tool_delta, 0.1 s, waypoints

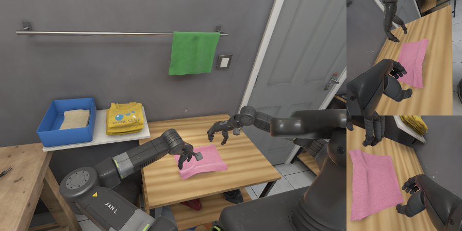R 270 641 690, 6 100 2, -88 4 48, 45, tips 15 17 124, 21 77 126, 4 76 125, -13 77 122, -28 79 109. L 90 641 536, -2 100 -3, -55 -4 -84, 45, tips 15 -17 124, 21 -77 125, 4 -77 125, -12 -77 122, -28 -79 109. Base. Camera 731, 4 58 81, 100 -6 0

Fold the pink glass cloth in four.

R502508505498499490501t500500500i500500500m500500500r500499500l500500500 L506491501501499511499t500499500i500500500m500500500r500500500l500500500 B500499500
